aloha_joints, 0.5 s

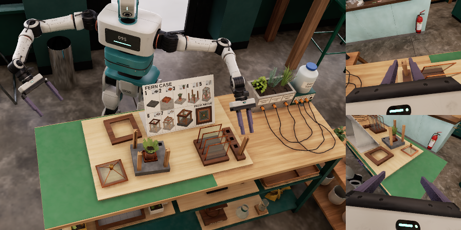R joints 80 59 -83 79 -47 62 -70, 564 -223 201, 20 76 -62, 97 -26 0, 128. L joints 102 119 -100 94 -109 42 18, 346 782 215, 63 46 -63, 59 -81 0, 39. Torso joints 403. Base. Camera 1596 608 1600, -65 -12 -75, -30 95 11
[1.776, 2.079, -1.739, 1.645, -1.907, 0.727, 0.310, 0.31, 1.398, 1.037, -1.456, 1.373, -0.821, 1.083, -1.214, 1.00, 0.403, 0.000, 0.000, 0.000]

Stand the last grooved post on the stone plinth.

[1.778, 2.070, -1.745, 1.638, -1.911, 0.723, 0.315, 0.31, 1.403, 1.037, -1.456, 1.373, -0.822, 1.087, -1.210, 1.00, 0.401, 0.000, 0.000, 0.000]
